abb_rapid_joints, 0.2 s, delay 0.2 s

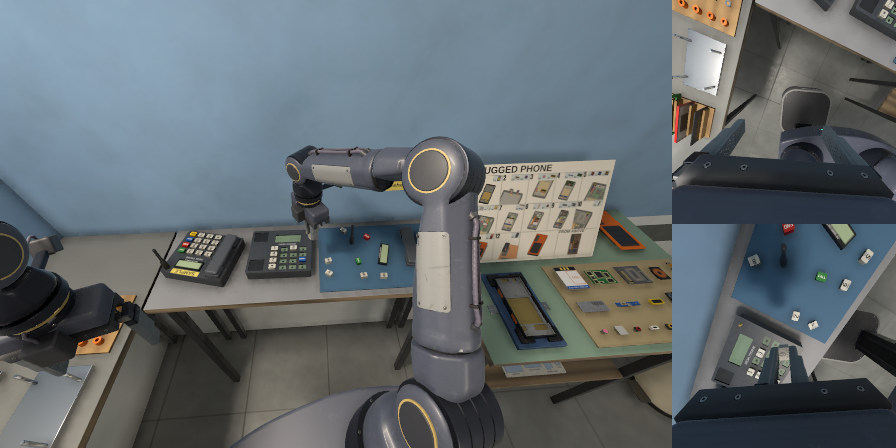R joints 0 43 18 78 -34 69 103, 551 -148 135, 0 0 -100, -97 -26 0, 14. L joints -31 -10 -13 112 -22 85 21, 300 232 289, 0 0 -100, 0 -100 0, 110. Torso joints 538. Base. Camera 48 -28 703, 65 -25 -72, -35 -93 0
T_ROB_R: MoveAbsJ [0.1,43.5,17.6,77.6,-34.0,69.4,103.0], vmax, fine, tool0;
T_ROB_R: g_MoveTo 13.8;
T_ROB_L: MoveAbsJ [-30.9,-10.2,-13.1,112.0,-21.5,84.9,21.4], vmax, fine, tool0;
T_ROB_L: g_MoveTo 110.0;
Set_torso [538.1];
Set_base [0.0,0.0,0.0];

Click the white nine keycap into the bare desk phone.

T_ROB_R: MoveAbsJ [-9.8,48.7,11.1,75.8,-30.1,65.7,139.7], vmax, fine, tool0;
T_ROB_R: g_MoveTo 0.0;
T_ROB_L: MoveAbsJ [-30.9,-10.2,-13.1,112.0,-21.5,84.9,21.3], vmax, fine, tool0;
Set_base [0.1,0.0,0.0];
